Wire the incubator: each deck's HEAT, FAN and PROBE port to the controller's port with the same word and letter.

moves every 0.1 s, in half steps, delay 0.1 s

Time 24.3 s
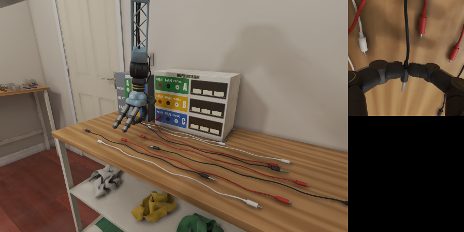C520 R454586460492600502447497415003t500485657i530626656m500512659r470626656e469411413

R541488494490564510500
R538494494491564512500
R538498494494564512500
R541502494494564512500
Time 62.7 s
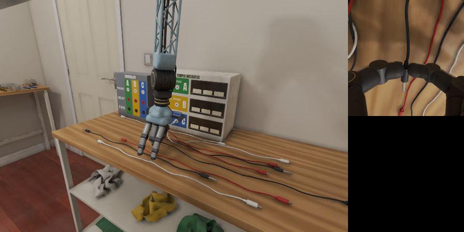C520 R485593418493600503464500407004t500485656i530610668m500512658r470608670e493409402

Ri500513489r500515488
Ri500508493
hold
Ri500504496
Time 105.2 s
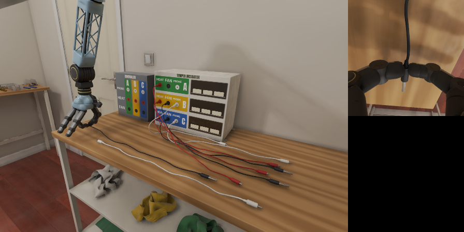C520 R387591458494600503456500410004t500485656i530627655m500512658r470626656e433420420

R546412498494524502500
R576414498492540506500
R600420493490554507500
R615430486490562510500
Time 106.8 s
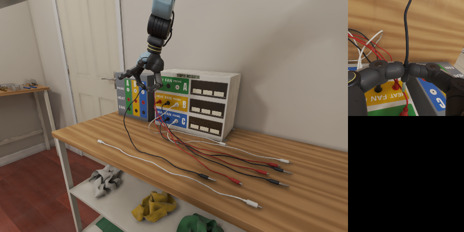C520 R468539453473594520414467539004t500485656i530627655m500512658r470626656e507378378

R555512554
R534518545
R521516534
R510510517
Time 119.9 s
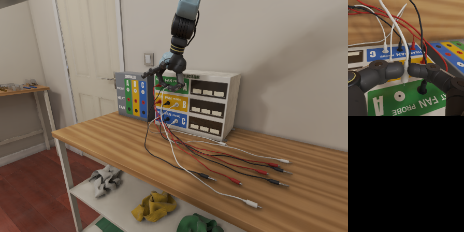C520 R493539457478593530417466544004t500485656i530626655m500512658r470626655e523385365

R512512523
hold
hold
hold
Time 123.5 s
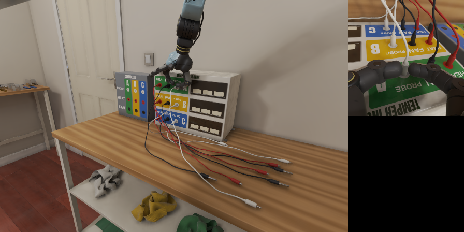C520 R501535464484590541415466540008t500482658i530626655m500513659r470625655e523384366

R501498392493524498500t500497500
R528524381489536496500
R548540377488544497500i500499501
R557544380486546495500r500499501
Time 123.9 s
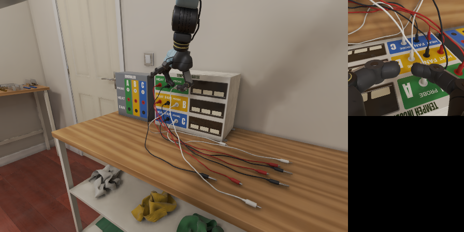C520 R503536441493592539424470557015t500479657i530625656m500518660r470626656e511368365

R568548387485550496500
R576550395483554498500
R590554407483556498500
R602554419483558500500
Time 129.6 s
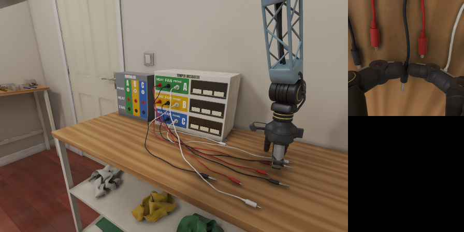C520 R598595388507600497545499589004t500485656i530609669m500512659r470603672e540428361

Ri500492505r500494503
R501496502i500492504m500469477r500496502
Ri500493503r500498501
hold
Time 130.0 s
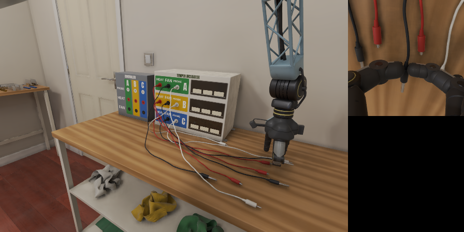C520 R598593388506600497545500589004t500485656i530599674m500512659r470596676e539425362

Ri500509495r500509495
Ri500520488r500520488
Ri500520488r500520488
Ri500518487r500519486
Ri500513490r500514490
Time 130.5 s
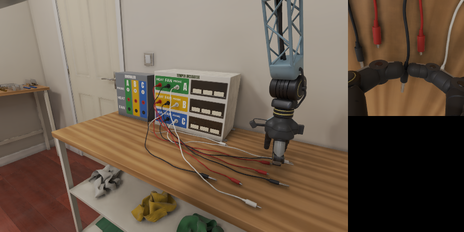C520 R598593388506600496545500589004t500485656i530613666m500512659r470611667e539425362

Rr500510492
Rr500506495
Ri500501499
hold
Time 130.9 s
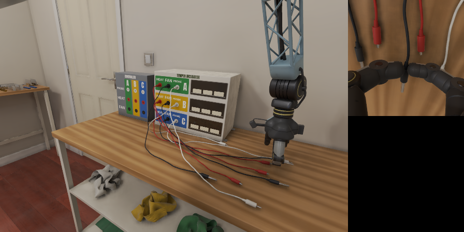C520 R598593388506600496545500589004t500485656i530626656m500512659r470624658e539425362

hold
R488476507
R470454513500498500500
R444442515500488500500
R418448507500478500500
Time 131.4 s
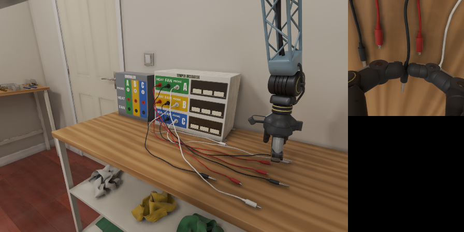C520 R595588390506600497545500589004t500485656i530625657m500512659r470624658e538420363

R393458498501468502500
R377468490500460503500
R366474485498454501500
R363474488498450501500
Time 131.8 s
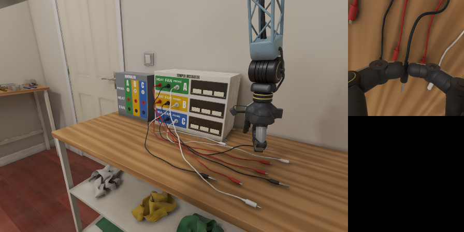C520 R575579389507600499524500597004t500485656i530625657m500512659r470624658e532403366

R363476488498448501500
R366476488500446503500
R367478492500444503500
R367480502498442501500
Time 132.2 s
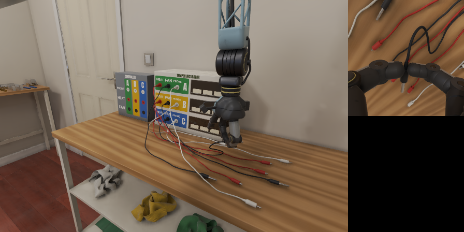C520 R546574387507600501487500599004t500485656i530625657m500512659r470624658e521391372

R368486521498444501500
R370490540498444501500
R378496557498446501500
R382500566498448501500
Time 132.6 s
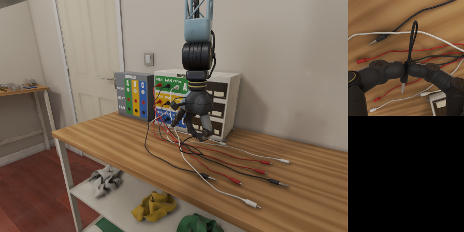C520 R518570391506600504448500585004t500485656i530625657m500512659r470624658e504386385

R383500570498450501500
R383500571498452501500
R383500570500458503500
R383500570501464502500
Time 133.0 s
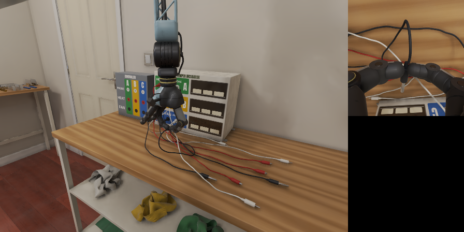C520 R494570405504600505420501560004t500485656i530625657m500512659r470624658e481386399

R384500569500478500500
R382500569
R380500570
R383500570501500502500
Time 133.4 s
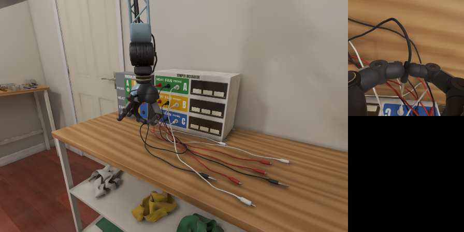C520 R469570419503600505411500546004t500485656i530625657m500512659r470624658e460386407

R384500569
R384500572
R384500575
R393504580
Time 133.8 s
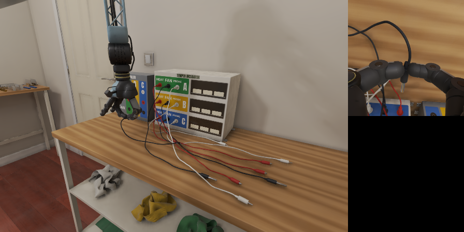C520 R444571434502600505411500546004t500485656i530625657m500512659r470624658e441387410

R425514596
R462526613e483554520
R507536622e518568524
R539542618e546578525
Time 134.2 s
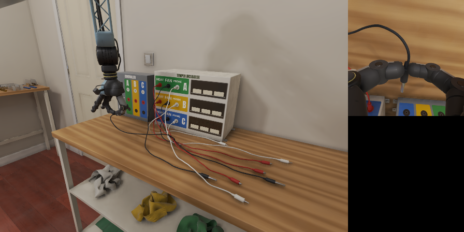C520 R428573454503600505411500546004t500485656i530625657m500512659r470624658e430395413

R553542608e560580523
R552540596503498500500e552578519
R544536579e544572515
R536530565e534560509
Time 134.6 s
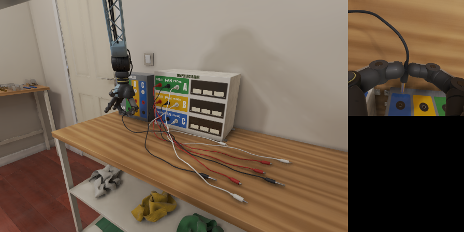C520 R436582477502600504411500546004t500485656i530625657m500512659r470624658e440411418

R530524547e525548506
R522518533e518536504
R512510516
R505502506
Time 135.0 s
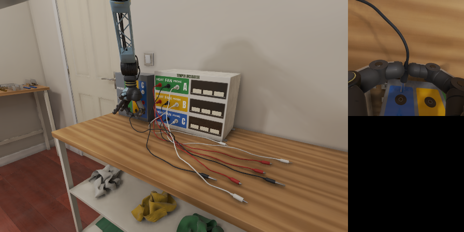C520 R442588487502600505411500545004t500485656i530625657m500512659r470624658e445422419

hold
hold
hold
R504500509
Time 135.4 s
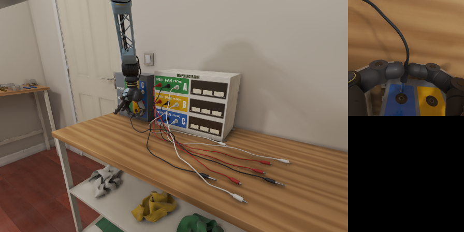C520 R443588488502600505411500545004t500485656i530625657m500512659r470624658e446423419

R509498518502502499500
R510500520
R508500514
R508500511
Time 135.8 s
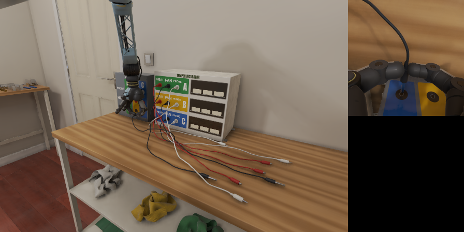C520 R444588491503600506411500546004t500485656i530625657m500512659r470624658e446424420

R508498514
R506500511
R504500509
R505498506
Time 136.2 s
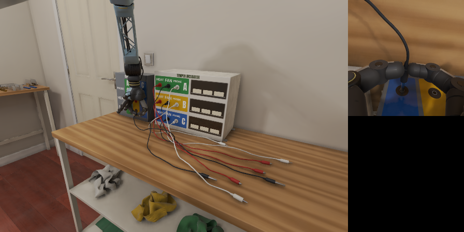C520 R446588494503600506411500546004t500485657i530625657m500512659r470624658e447426420

R505498506
R507496510505500496500
R509494516512500493500
R510492520518496491500
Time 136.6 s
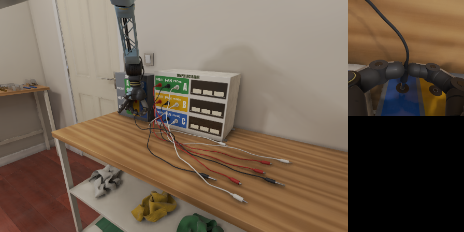C520 R447588495504600507411500546004t500485657i530625657m500512659r470624658e447427420

R513492520520492490500
R513492520518490491500
R512490523515492494500
R514490525511496494500
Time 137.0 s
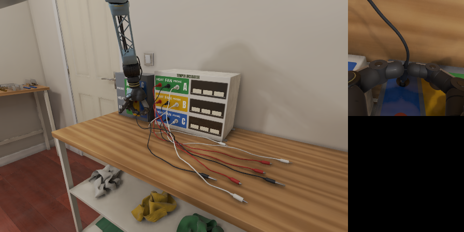C520 R448588498509598519409500542004t500484658i530625657m500512659r470624658e441424420

R511490522
R508490517
hold
R506494511503498500500
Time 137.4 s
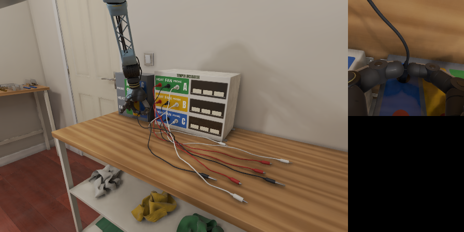C520 R449588499510597522409500541004t500484658i530625657m500512659r470624658e439424420

R503496508
R502496506
hold
hold
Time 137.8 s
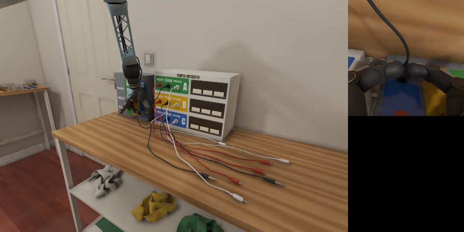C520 R449588499510597523409500541004t500484658i530625657m500512659r470624658e440424420

R502498503t500511494i500501499m500483490r500501499
R501498502t500501500i500501500m500499500r500501500
Rt500499500m500500501
R502496499m500501500
R495480486t500499499i500501499r500501500
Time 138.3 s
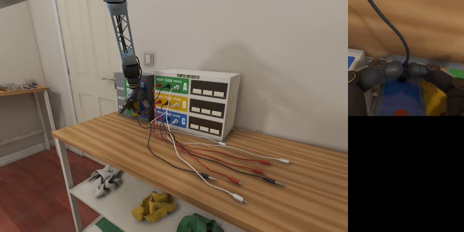C520 R449587499510597523409500541006t500483659i530624658m500513660r470623658e439423420

R484458469t500499499m500501499
R472446446t500495500m500505500
R465446424499502498500t500496500
R466444405497508500500
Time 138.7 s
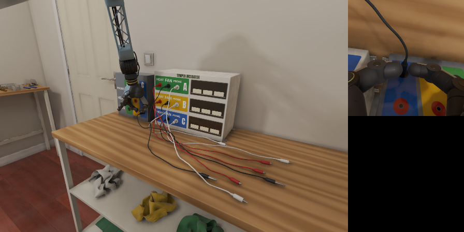C520 R446580493510597524409499540009t500482658i530623659m500514659r470624657e435413419

R474434392497514500500t500499500r500501500
R484428385496520501500
R487426382496526501500i500502498
R488426384496528501500
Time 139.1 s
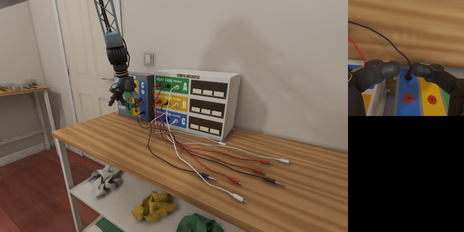C520 R440567472512597522412500548016t500479658i530623659m500518660r470625656e423394412

R489426386496530501500
R502430383494530502500i500503497
R521438384494532502500
R555454394494534502500
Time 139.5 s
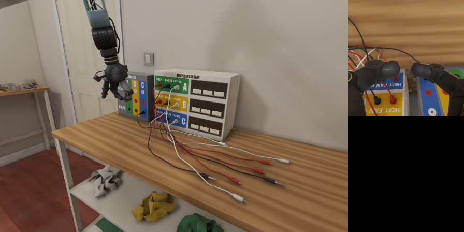C520 R439552448514597518424499565016t500479658i530622659m500518660r470624658e415375402

R582472406495536504500
R606488418495536504500
R618498424495536504500
R619500428495536504500
